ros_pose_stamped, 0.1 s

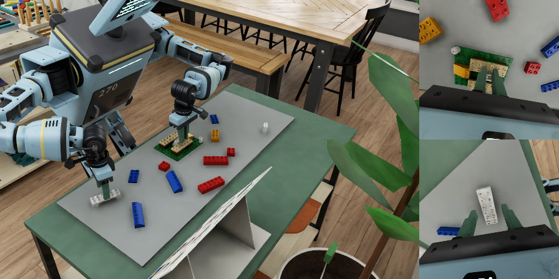R 401 -355 57, -1 -1 -100, -93 37 0, 55. L 443 16 79, -1 0 -100, -4 -100 0, 13. Base. Camera 1175 -880 938, -45 66 -60, 81 59 4
right_pose: {position: {x: 0.4014, y: -0.3547, z: 0.0574}, orientation: {x: 0.559, y: -0.829, z: 0.002, w: 0.005}}
right_gripper: {position: 0.0547}
left_pose: {position: {x: 0.4428, y: 0.0160, z: 0.0792}, orientation: {x: -1.000, y: 0.018, z: 0.005, w: 0.001}}
left_gripper: {position: 0.0127}
base: {forward: 0.0000, left: 0.0000, turn_left: 0.000}

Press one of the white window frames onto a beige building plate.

right_pose: {position: {x: 0.4013, y: -0.3548, z: 0.0573}, orientation: {x: 0.559, y: -0.829, z: 0.002, w: 0.005}}
left_pose: {position: {x: 0.4426, y: 0.0159, z: 0.0795}, orientation: {x: -1.000, y: 0.018, z: 0.005, w: 0.000}}
base: {forward: -0.0001, left: -0.0001, turn_left: 0.000}
